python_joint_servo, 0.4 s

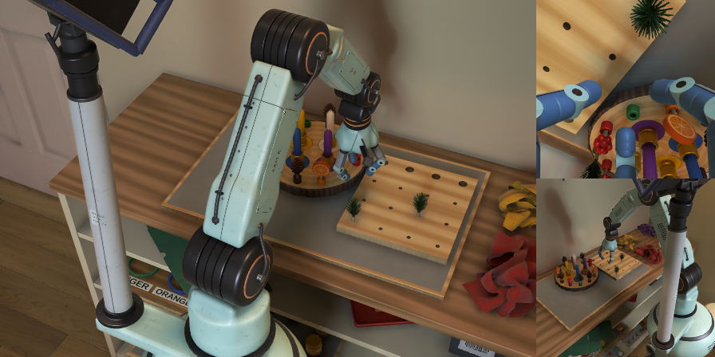R joints 5 24 108 3 35 -104, 486 -40 140, 11 1 -99, -12 99 0, 45, tips 0 -30 146, 27 15 146, -26 15 146. Torso joints 296. Base. Camera -690 -456 1258, 64 35 -68, 45 -89 -4
arm.servo_j([0.091, 0.423, 1.891, 0.055, 0.607, -1.824])
arm.gripper.move(0.045)
arm.move_thumb(0.000, -0.030, 0.146)
arm.move_index(0.027, 0.015, 0.146)
arm.move_middle(-0.026, 0.015, 0.146)
torso.move(0.296)
base.move(0.000, 0.000, 0.000)

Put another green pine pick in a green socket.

arm.servo_j([0.147, 0.390, 2.115, 0.093, 0.405, -1.847])
arm.gripper.move(0.044)
arm.move_thumb(0.000, -0.031, 0.146)
arm.move_index(0.026, 0.015, 0.146)
